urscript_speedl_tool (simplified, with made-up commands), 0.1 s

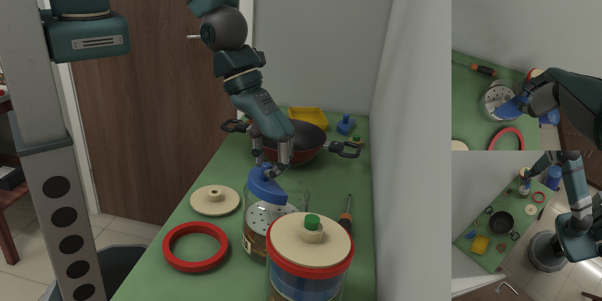R 72 331 558, -6 99 11, 68 13 -73, 11, tips 15 34 124, 24 60 125, 6 60 125. Base. Camera 531, 0 48 88, 100 0 0

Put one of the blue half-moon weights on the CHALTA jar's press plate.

speedl(in_tool([-0.010, 0.003, 0.034, 0.00, 0.00, 0.00]), a=5)
rq_move(255)
set_thumb([0.000, 0.000, 0.000])
set_index([0.000, 0.000, 0.000])
set_middle([0.000, 0.000, 0.000])
set_base([0.000, 0.000, 0.00])
